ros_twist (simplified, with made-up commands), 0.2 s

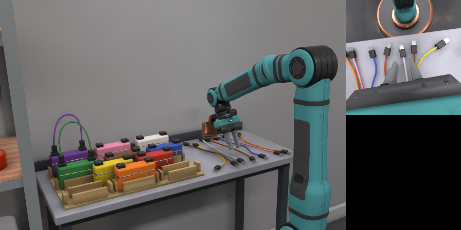R 463 -158 62, -44 10 -89, 21 98 0, 30. Base. Camera -441 1145 645, 67 -69 -27, -72 -69 -3

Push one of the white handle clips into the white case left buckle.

twist: {linear: {x: -0.072, y: 0.014, z: -0.071}, angular: {x: 0.00, y: 0.01, z: -0.09}}
gripper: {position: 0.030}
cmd_vel: {linear: {x: 0.000, y: 0.000}, angular: {z: 0.00}}
